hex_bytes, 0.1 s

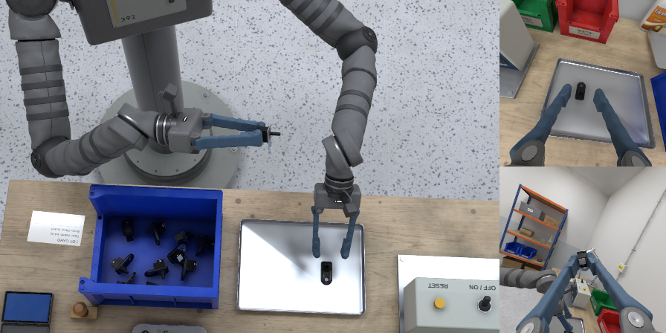R 59 1332 555, 97 -21 -13, -23 -56 -80, 14. L 244 1696 422, -3 72 -69, -100 -2 2, 48. Camera 1782, 3 94 34, 100 -3 0

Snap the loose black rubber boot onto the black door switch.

7FE8018067FD7FC7B4FFE7F67FD8158008008009CE
